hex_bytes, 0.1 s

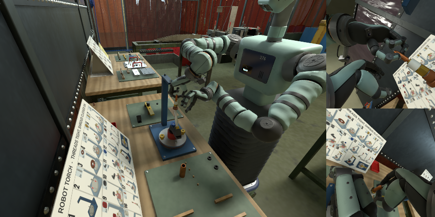R 65 338 608, -2 100 1, -97 -2 23, 2, tips 13 28 91, 16 47 92, 6 37 53. L 99 341 532, -59 55 -60, 38 84 39, 35, tips 13 -16 105, 20 -63 105, 5 -63 105. Base. Camera 624, 1 55 84, 100 -1 0

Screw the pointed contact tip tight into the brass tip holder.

80A7FA7FD802806576EFB8008008007F1811802800800800800800800800800800919800800800800800800800800800800800800
